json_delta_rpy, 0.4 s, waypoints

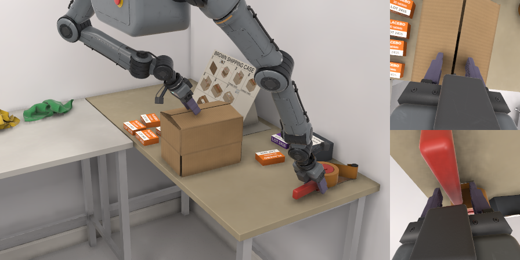R 551 -204 26, 51 8 -86, -16 99 0, 60. L 303 213 226, 56 -3 -83, -5 -100 0, 50. Base. Camera -678 -1369 972, 48 77 -41, 85 -53 1

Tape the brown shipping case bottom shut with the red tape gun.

{"right": {"position": {"x": 1.0, "y": 0.1, "z": -1.3}, "grip": 0.06}, "left": {"position": {"x": -1.2, "y": -0.2, "z": -25.1}, "rotation": {"roll": 0.2, "pitch": 0.4, "yaw": -0.1}, "grip": 0.54}, "base": {"forward": -0.1, "left": 0.2, "turn_left": 0.0}}
